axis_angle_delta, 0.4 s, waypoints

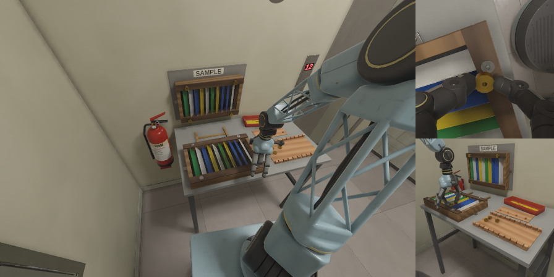R 503 -158 115, 1 0 -100, -96 27 -1, 20, tips 0 -23 175, 30 94 176, 0 20 178, -30 96 176. Base. Camera 21 191 795, 71 -10 -70, -15 -99 0

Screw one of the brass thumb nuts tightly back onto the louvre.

position: -0.5 1.0 -0.7; rotation: 0.07 -0.01 1.00 8.9; gripper: 0.5; thumb: 0.0 1.3 -0.5; index: 0.0 0.0 0.0; middle: 0.0 -1.9 -0.7; ring: 0.0 0.0 0.0
base: 0.0 0.0 0.0
